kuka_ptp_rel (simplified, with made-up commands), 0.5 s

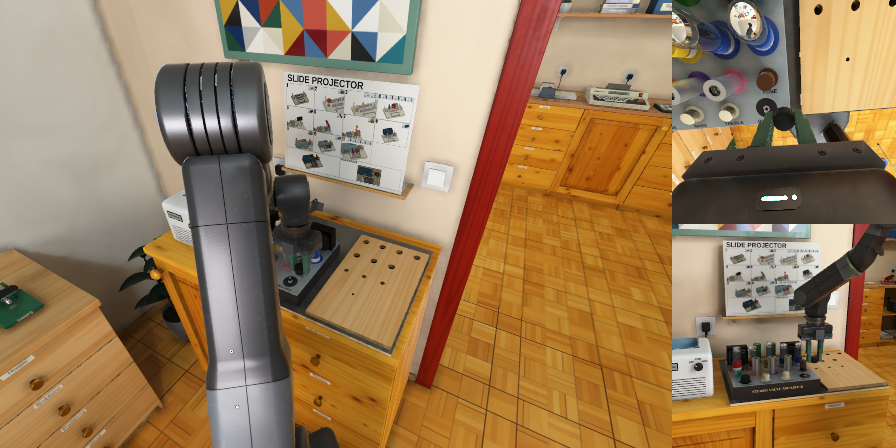R joints 14 35 89 0 55 36, 506 -178 120, 0 0 -100, -76 -65 0, 28. Torso joints 480. Base. Camera -87 -34 689, 75 -31 -58, -38 -92 0

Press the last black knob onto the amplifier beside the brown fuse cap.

PTP_REL {A1 -3.10, A2 2.44, A3 -0.89, A4 0.01, A5 -1.57, A6 3.09}
GRIP(0.8)
